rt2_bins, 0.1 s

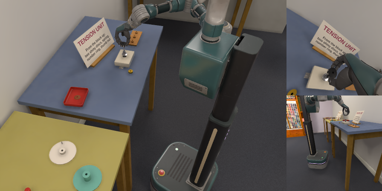R 551 -86 1010, -1 1 -100, 100 6 -1, 28, tips 15 26 124, 24 69 125, 6 69 125, -10 42 57, -22 41 52. Base. Camera -177 835 1798, 37 -59 -72, -83 -55 1

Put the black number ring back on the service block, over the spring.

0 128 127 124 128 128 128 220 128 128 128 128 128 128 128 128 128 128 128 128 128 128 127 128 128 128
